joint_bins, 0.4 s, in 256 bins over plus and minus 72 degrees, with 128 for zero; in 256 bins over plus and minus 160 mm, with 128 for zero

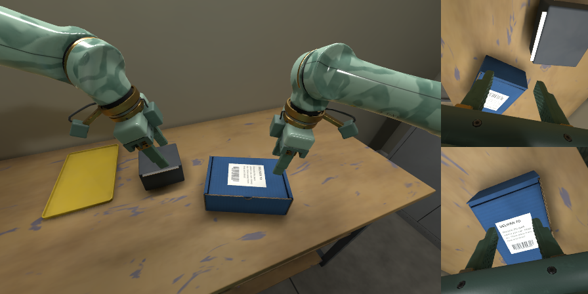R joints 107 39 -81 106 130 -112 25, 518 -139 151, 8 11 -99, -98 19 -6, 51. L joints 158 27 -145 110 -55 49 134, 518 134 180, 15 -27 -95, 97 24 9, 60. Torso joints 211. Base. Head 0 40. Camera 209 0 453, 76 0 -64, 0 -100 0

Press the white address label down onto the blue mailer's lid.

124 167 140 144 130 136 115 140 128 128 128 128 128 128 128 139 128 128 128 128 128 128
